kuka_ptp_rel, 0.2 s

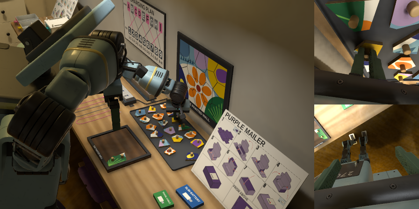R joints 3 136 59 123 147 -91 63, 256 -201 1294, 0 0 -100, 0 -100 0, 110. L joints 91 30 -103 53 69 -72 -72, 614 378 831, 9 36 -93, -97 25 0, 11. Torso joints 483. Base. Camera 188 -1056 1873, 19 82 -54, 97 -22 0

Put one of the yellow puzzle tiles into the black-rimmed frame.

L: GRIP(7.0)
